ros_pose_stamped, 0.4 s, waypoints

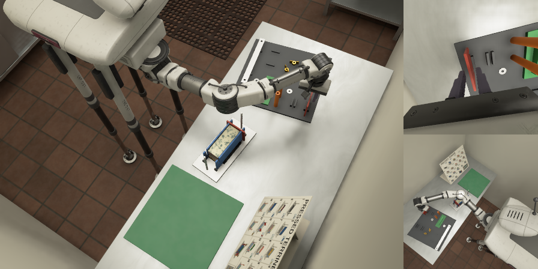R 819 244 96, 0 0 -100, -99 -15 0, 24. Base. Camera 964 -615 1416, -30 33 -89, 85 53 -9
pose: {position: {x: 0.8190, y: 0.2440, z: 0.0960}, orientation: {x: 0.759, y: -0.651, z: 0.002, w: 0.002}}
gripper: {position: 0.0238}
base: {forward: 0.0000, left: 0.0000, turn_left: 0.000}

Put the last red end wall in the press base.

pose: {position: {x: 0.8189, y: 0.2441, z: 0.0962}, orientation: {x: 0.759, y: -0.651, z: 0.001, w: 0.001}}
gripper: {position: 0.0000}
base: {forward: -0.0004, left: -0.0004, turn_left: 0.000}
